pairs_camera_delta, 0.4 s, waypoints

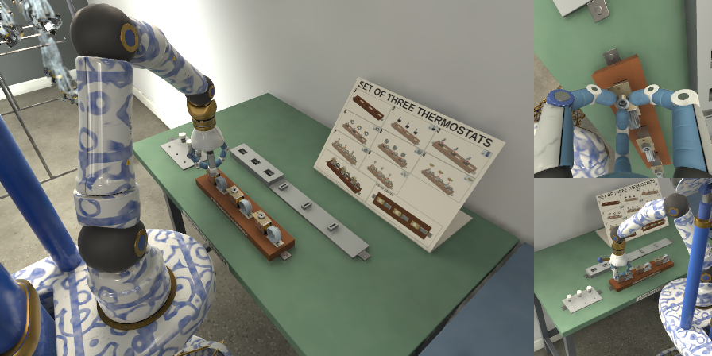R -160 -26 1030, 2 76 65, 97 15 -20, 21, tips 0 -19 132, 16 9 132, -17 9 132. Base. Camera 1559, -2 -76 -65

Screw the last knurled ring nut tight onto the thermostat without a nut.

position x=+0 y=+0 z=+0 rotation rx=-0.9 ry=-36.9 rz=-31.5 grip=+1 thumb thumb_x=+0 thumb_y=+0 thumb_z=+1 index index_x=+0 index_y=+0 index_z=+0 middle middle_x=+0 middle_y=+1 middle_z=+1 | base forward=+0 left=+0 turn_left=+0.0
